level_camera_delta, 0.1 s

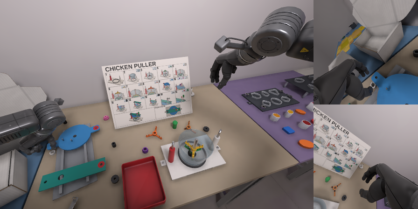R 223 260 418, 0 100 5, -10 -5 99, 24, tips 15 27 125, 24 67 125, 6 66 126, -10 40 66, -21 39 59. L -461 498 297, -5 100 -1, 99 5 17, 36, tips 15 -21 124, 24 -72 126, 6 -72 125, -10 -40 66, -22 -39 59. Base. Camera 547, 0 66 75, 100 0 0

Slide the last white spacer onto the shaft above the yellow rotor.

R500500500500500500499t500500500i500500500m500500500l500500500 L502500501500500500501t500500500i500500500l500500500 B500500500
